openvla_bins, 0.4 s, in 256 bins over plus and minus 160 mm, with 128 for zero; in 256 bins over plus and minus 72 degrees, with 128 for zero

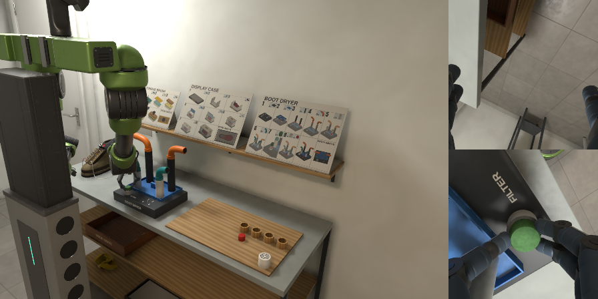R -511 197 1730, -10 95 30, -90 4 -44, 22, tips 0 -20 143, 12 20 146, -12 19 146. L -836 170 1679, -24 70 67, -36 57 -73, 126, tips 0 75 145, 12 -74 147, -12 -74 147. Base. Camera 1700, 4 -94 -35

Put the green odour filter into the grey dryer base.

135 117 118 137 128 132 62 128 110 134 128 145 133 128 146 134 128 128 128 128 128 128 255 128 128 128 128 128 128 128 128 128 128 128 128
